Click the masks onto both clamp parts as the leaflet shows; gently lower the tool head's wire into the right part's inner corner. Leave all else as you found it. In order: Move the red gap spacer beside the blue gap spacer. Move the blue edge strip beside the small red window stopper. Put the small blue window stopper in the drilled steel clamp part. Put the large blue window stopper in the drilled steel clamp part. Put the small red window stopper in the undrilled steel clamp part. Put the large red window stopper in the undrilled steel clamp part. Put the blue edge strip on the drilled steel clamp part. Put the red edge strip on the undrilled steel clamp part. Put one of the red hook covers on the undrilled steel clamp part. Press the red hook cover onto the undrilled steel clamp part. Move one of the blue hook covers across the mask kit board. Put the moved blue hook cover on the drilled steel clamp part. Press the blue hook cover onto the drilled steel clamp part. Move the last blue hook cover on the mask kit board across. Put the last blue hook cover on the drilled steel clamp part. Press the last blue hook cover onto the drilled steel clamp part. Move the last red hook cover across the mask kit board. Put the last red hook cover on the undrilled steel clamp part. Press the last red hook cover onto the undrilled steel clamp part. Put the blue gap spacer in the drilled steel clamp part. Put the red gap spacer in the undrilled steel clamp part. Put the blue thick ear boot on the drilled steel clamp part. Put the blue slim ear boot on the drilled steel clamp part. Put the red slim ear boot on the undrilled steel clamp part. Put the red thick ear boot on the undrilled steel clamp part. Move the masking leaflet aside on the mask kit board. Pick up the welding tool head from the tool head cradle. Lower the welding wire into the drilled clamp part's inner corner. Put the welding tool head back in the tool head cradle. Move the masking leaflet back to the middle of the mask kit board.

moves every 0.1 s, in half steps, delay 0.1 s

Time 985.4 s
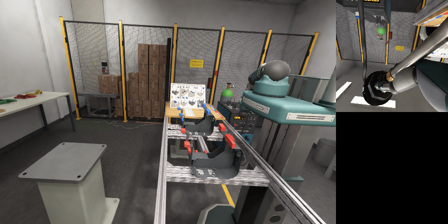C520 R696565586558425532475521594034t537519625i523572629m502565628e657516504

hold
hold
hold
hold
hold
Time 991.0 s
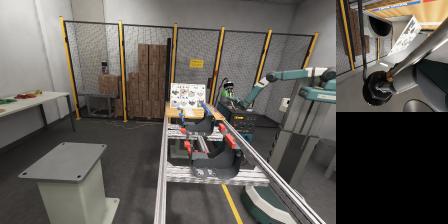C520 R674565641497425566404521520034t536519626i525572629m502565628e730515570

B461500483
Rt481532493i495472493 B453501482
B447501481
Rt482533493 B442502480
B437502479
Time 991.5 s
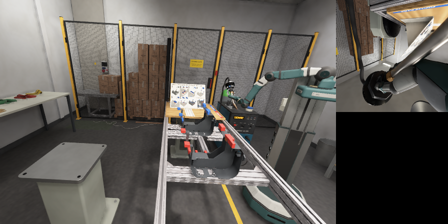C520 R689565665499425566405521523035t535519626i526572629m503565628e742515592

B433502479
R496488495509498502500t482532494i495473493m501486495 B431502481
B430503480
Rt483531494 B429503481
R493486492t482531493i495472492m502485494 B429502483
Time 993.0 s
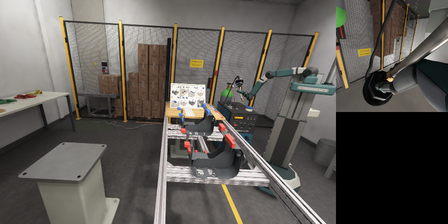C520 R761565760510425565410521538034t536519625i524572629m502564628e801516679

Rm503485494
hold
hold
Rt483535492i497469491m503484494
Rt483536491
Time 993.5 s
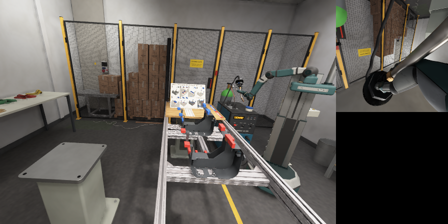C520 R760565760510425565410521537034t536519625i524572629m502565628e801516679

hold
hold
R504490500509502500500t483535492
hold
R502488499
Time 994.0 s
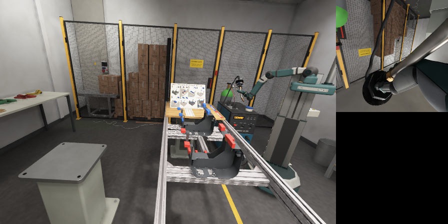C520 R761565760510425565410521538035t536519626i526572629m503565629e801516679

hold
hold
hold
hold
hold
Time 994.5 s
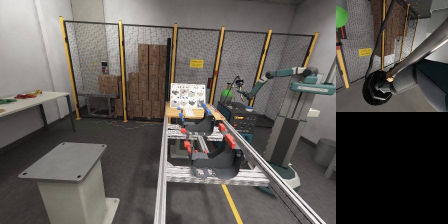C520 R761565760510425565410521538035t536519626i526572629m503565629e801516679

hold
hold
hold
hold
hold
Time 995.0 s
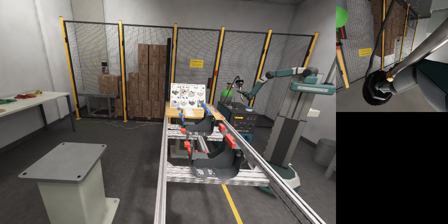C520 R761565760510425565410521538035t536519626i526572629m503565629e801516679

hold
hold
Rt483534492i494470491
hold
Rm501484494
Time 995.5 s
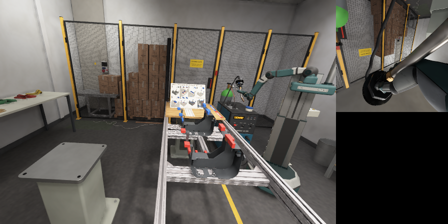C520 R761565760510425565410521538035t536519626i526572629m503565629e801516679

hold
hold
hold
hold
hold
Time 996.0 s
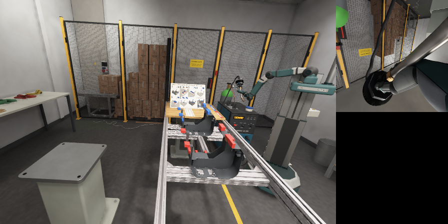C520 R761565760510425565410521538034t536519625i524572629m502565628e801516679

hold
R497494497507500501500
R493502499504498500500t482534492
R488510499501498502500
R485516500499496503500
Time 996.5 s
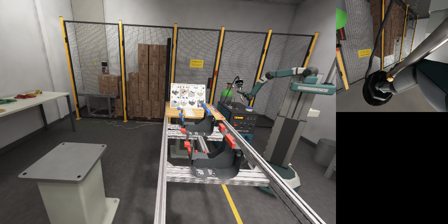C520 R760567761510426566409521536034t536519626i524572629m502565628e801517678

R481522497495494502500
R479526496490492502500
R479528496488492503500
R479528498486492504500
R481526497485492505500
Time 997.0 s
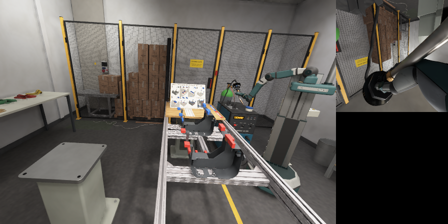C520 R754577761506437577406523526034t536519626i524572629m502565628e800521677

R482524499485492505500
R482522499485494505500
R482522499485494505500
R483522501483494506500
R486522502483496506500
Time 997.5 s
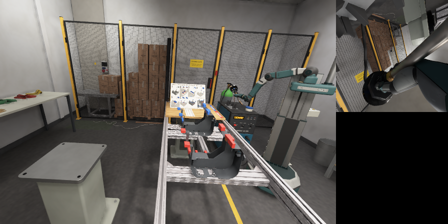C520 R748588762502458591404523513034t536519625i524572629m502565628e798521675

R493520503483498506500
R497520503481498506500
R502516504484500507500
R502512505485502507500
R505510506489502505500
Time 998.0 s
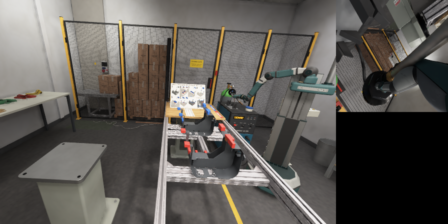C520 R746596763501480598402520505034t536519625i524572629m503565628e797519675

R507508506493502503500
R507504506496502502500
R507500506499504503500
hold
hold
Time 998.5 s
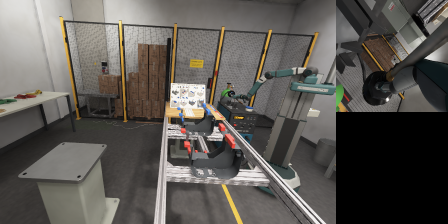C520 R746600764502493600402518503034t536519625i524572629m503565628e797517676

hold
hold
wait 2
R512500503506504499500
R514508502503504501500
R519518503499504503500
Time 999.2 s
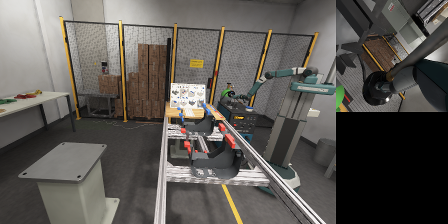C520 R746602763502495600402518503034t536519625i524572629m503565628e797517676

R521522502497506503500
R522528501495506504500
R521526502495506504500
R521526504495506504500
R521528502495506504500
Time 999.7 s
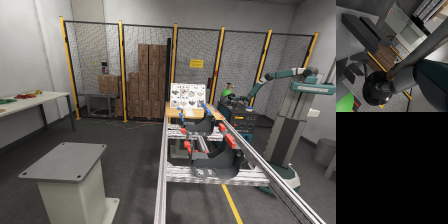C520 R748610763504505600401514503034t536519625i524572629m502565628e798521675

R519526503495506504500
R517524503495506502500
R515520504495506502500
R513518505495506502500
R511514504497504503500
